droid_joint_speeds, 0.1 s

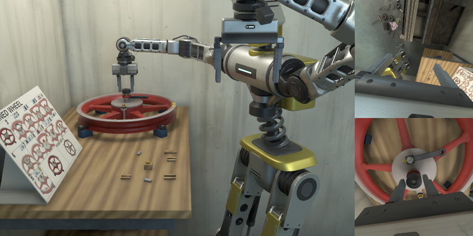R joints 42 90 -38 65 -92 93 92, 324 -659 168, 0 0 -100, -89 45 0, 46. L joints 161 60 -126 95 -55 115 -85, 340 350 433, 0 0 -100, 89 -46 0, 110. Torso joints 465. Base. Camera 799 1035 616, -38 -87 -32, -92 40 -1

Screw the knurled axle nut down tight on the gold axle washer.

[-0.04, 0.01, 0.03, 0.00, 0.02, -0.01, -2.09, 0.58, 0.00, 0.00, 0.00, 0.00, 0.00, 0.00, 0.00, 0.00, 0.000, 0.000, 0.000, 0.00]
